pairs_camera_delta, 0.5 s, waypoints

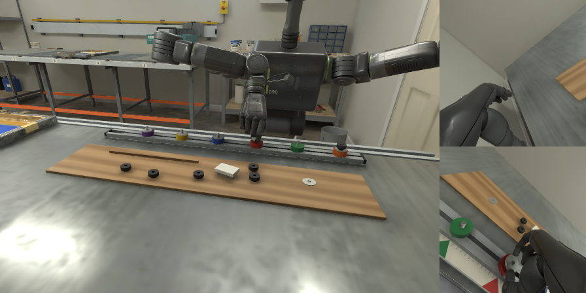R 112 -19 767, -2 91 42, -11 41 -90, 16, tips 16 25 107, 17 67 108, 6 45 65, -10 42 57, -22 41 52. L 563 -231 532, -2 91 42, 20 -41 89, 96, tips 15 12 123, 21 -106 124, 4 -106 125, -13 -107 122, -28 -104 102. Base. Camera 337, 2 -91 -42

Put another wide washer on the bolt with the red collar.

R: position x=+0 y=+5 z=+3 rotation rx=-0.1 ry=+0.1 rz=+0.0 grip=-4 thumb thumb_x=-1 thumb_y=+2 thumb_z=-1 index index_x=+1 index_y=-2 index_z=-1 middle middle_x=+0 middle_y=+0 middle_z=+0 ring ring_x=+0 ring_y=+0 ring_z=+0 little little_x=+0 little_y=+1 little_z=-1 | L: position x=+0 y=+0 z=+0 rotation rx=+0.0 ry=+0.1 rz=-0.2 | base forward=+0 left=+0 turn_left=+0.0
